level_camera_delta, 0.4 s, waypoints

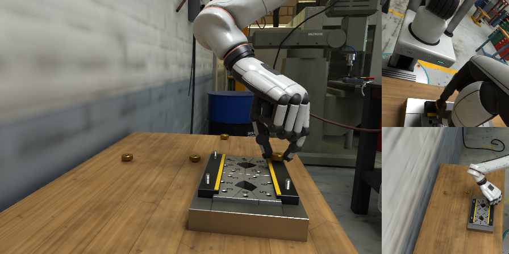R 180 170 583, 2 100 -1, 81 -2 -58, 7, tips 17 46 176, 23 87 177, 9 64 89, -14 61 79, -31 59 72. Base. Camera 243, 0 20 98, 100 -1 0

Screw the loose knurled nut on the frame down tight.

R500497501500501500502t500499500i500501500m500500501r500500500l501500500 B500500500
